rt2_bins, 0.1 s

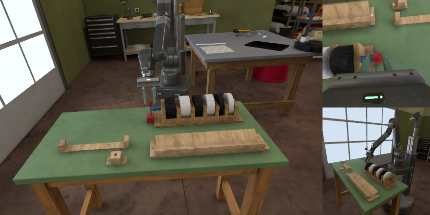R 551 -25 115, 48 11 -87, 25 -97 1, 35. Base. Camera 1356 231 580, -83 -21 -51, -21 98 -5

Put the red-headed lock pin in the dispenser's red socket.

0 124 128 138 128 128 128 174 128 128 128
